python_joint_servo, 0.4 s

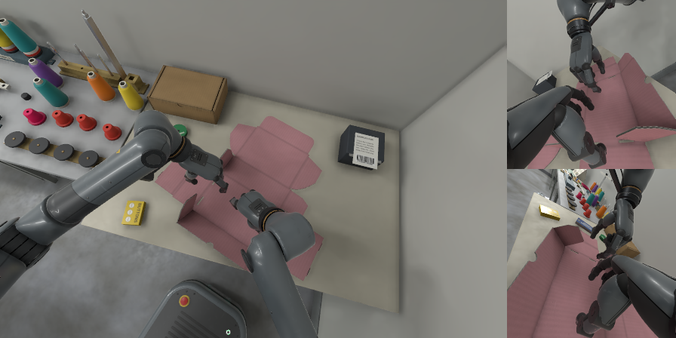R joints 31 25 -42 106 48 -71 -12, 525 29 64, 2 1 -100, 37 93 1, 43, tips 17 5 120, 27 84 122, 6 44 75, -13 40 67. L joints 22 37 -17 105 71 -83 -33, 540 168 80, -9 -3 -100, -36 93 1, 43, tips 17 -5 120, 27 -87 121, 6 -44 75, -13 -40 67. Torso joints 607. Base. Camera 410 -21 695, 35 16 -92, 51 -86 5
right.servo_j([0.536, 0.437, -0.724, 1.847, 0.845, -1.231, -0.217])
right.gripper.move(0.043)
right.move_thumb(0.017, 0.005, 0.120)
right.move_index(0.027, 0.084, 0.122)
right.move_middle(0.006, 0.044, 0.075)
right.move_ring(-0.013, 0.040, 0.067)
left.servo_j([0.386, 0.654, -0.297, 1.831, 1.233, -1.457, -0.577])
left.gripper.move(0.043)
left.move_thumb(0.017, -0.005, 0.120)
left.move_index(0.027, -0.087, 0.121)
left.move_middle(0.006, -0.044, 0.075)
left.move_ring(-0.013, -0.040, 0.067)
torso.move(0.607)
base.move(0.000, 0.000, 0.000)

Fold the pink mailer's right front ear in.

right.servo_j([0.152, 0.619, -0.564, 2.198, 0.758, -1.047, -0.183])
right.gripper.move(0.044)
right.move_index(0.027, 0.087, 0.121)
right.move_ring(-0.013, 0.041, 0.067)
left.servo_j([0.392, 0.570, -0.427, 1.858, 1.042, -1.367, -0.516])
left.move_index(0.027, -0.086, 0.121)
left.move_middle(0.006, -0.044, 0.074)
left.move_ring(-0.013, -0.040, 0.066)
